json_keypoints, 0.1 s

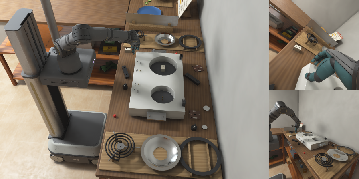R 443 174 109, -5 3 -100, 28 96 1, 37, tips 13 14 104, 18 64 105, 3 64 105. Base. Camera 573 -1089 1140, -7 67 -74, 99 10 0
{"arm": {"points": [449.4, 170.4, 229.0, 435.0, 146.4, 108.9, 451.0, 201.2, 109.6], "thumb": [12.7, 14.4, 104.3], "index": [17.8, 64.1, 105.3], "middle": [3.2, 64.2, 105.0]}, "base": [0.0, 0.0, 0.000]}

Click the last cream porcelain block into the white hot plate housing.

{"arm": {"points": [407.2, 244.9, 199.9, 403.5, 216.7, 79.8, 405.7, 274.0, 80.0], "thumb": [12.6, 14.6, 104.3], "index": [17.7, 64.2, 105.3], "middle": [3.3, 64.0, 105.0]}, "base": [0.0, 0.1, 0.000]}
